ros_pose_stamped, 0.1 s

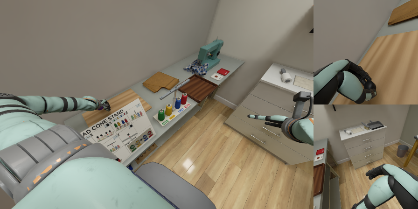R 469 -167 340, 45 59 -67, 49 -79 -36, 81, tips 13 -10 103, 18 89 104, 3 90 105. L 300 625 76, 12 -12 -99, -70 -72 1, 17, tips 13 -22 104, 18 -52 105, 3 -52 105. Base. Head 32 47. Camera 80 44 683, 55 36 -76, 53 -85 -2
right_pose: {position: {x: 0.4689, y: -0.1670, z: 0.3399}, orientation: {x: -0.896, y: -0.185, z: -0.305, w: 0.265}}
right_gripper: {position: 0.0806}
right_thumb: {thumb_x: 0.0126, thumb_y: -0.0103, thumb_z: 0.1033}
right_index: {index_x: 0.0178, index_y: 0.0890, index_z: 0.1043}
right_middle: {middle_x: 0.0034, middle_y: 0.0896, middle_z: 0.1053}
left_pose: {position: {x: 0.2997, y: 0.6251, z: 0.0762}, orientation: {x: 0.923, y: -0.375, z: 0.078, w: 0.035}}
left_gripper: {position: 0.0167}
left_thumb: {thumb_x: 0.0130, thumb_y: -0.0225, thumb_z: 0.1039}
left_index: {index_x: 0.0180, index_y: -0.0521, index_z: 0.1051}
left_middle: {middle_x: 0.0032, middle_y: -0.0515, middle_z: 0.1050}
base: {forward: 0.0000, left: 0.0000, turn_left: 0.000}
head: {pan: 0.558, tilt: 0.819}

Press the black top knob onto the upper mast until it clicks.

right_pose: {position: {x: 0.4698, y: -0.1673, z: 0.3396}, orientation: {x: -0.895, y: -0.185, z: -0.306, w: 0.266}}
left_pose: {position: {x: 0.3354, y: 0.5895, z: 0.1101}, orientation: {x: 0.932, y: -0.351, z: 0.080, w: 0.040}}
left_gripper: {position: 0.0014}
left_thumb: {thumb_x: 0.0140, thumb_y: -0.0375, thumb_z: 0.1000}
left_index: {index_x: 0.0170, index_y: -0.0431, index_z: 0.1021}
left_middle: {middle_x: 0.0032, middle_y: -0.0455, middle_z: 0.1030}
base: {forward: -0.0001, left: 0.0001, turn_left: 0.000}
